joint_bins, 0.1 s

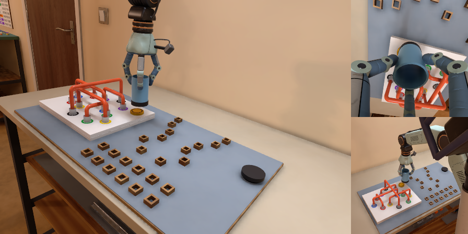R joints -5 28 81 -1 62 -160, 547 45 146, 0 0 -100, -97 25 0, 47, tips 0 -30 146, 28 16 146, -29 16 146. Torso joints 256. Base. Camera 51 -501 362, 72 57 -40, 65 -75 9

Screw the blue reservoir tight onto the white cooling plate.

126 130 127 128 127 126 59 128 128 128 128 128 128 128 128 128 128 128 128 128
